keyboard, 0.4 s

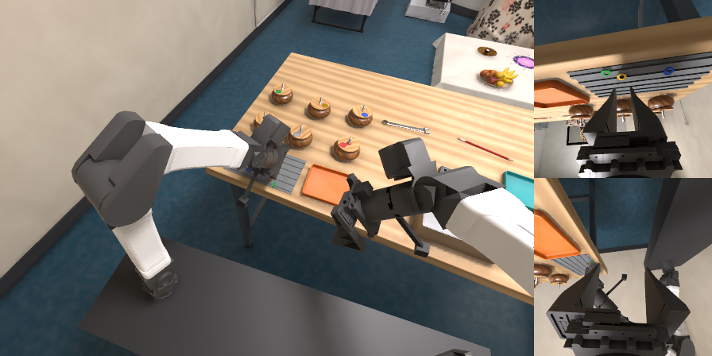R 168 514 212, -61 77 18, -49 -19 -85, 75. L 11 608 435, 27 79 56, -89 -2 46, 23. Camera 1495, 0 83 56, 100 0 0

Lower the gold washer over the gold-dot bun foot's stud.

L> a1 f11 s3 i1
